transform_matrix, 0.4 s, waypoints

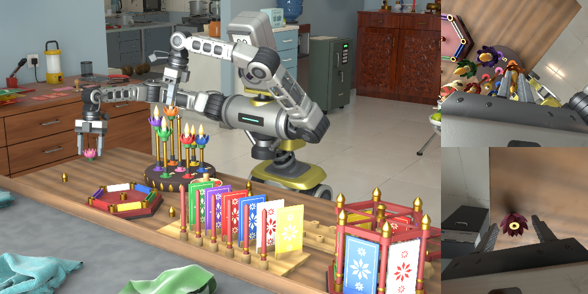R 454 -497 32, 18 10 -98, -47 88 0, 70. L 353 -151 261, 10 -19 -98, -88 -47 0, 15. Base. Camera 1665 1307 680, -70 -66 -29, -68 73 -1
right matrix: -0.864 -0.469 0.182 0.454 -0.459 0.883 0.097 -0.497 -0.207 0.001 -0.978 0.032; gripper: 0.070
left matrix: 0.455 -0.885 0.099 0.353 -0.864 -0.466 -0.191 -0.151 0.215 0.001 -0.977 0.261; gripper: 0.015
base: 0.000 0.000 0.000

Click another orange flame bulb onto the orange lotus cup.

right matrix: -0.864 -0.468 0.184 0.455 -0.458 0.884 0.097 -0.497 -0.208 0.000 -0.978 0.030; gripper: 0.030
left matrix: 0.454 -0.885 0.103 0.353 -0.866 -0.465 -0.183 -0.150 0.209 -0.006 -0.978 0.261; gripper: 0.030
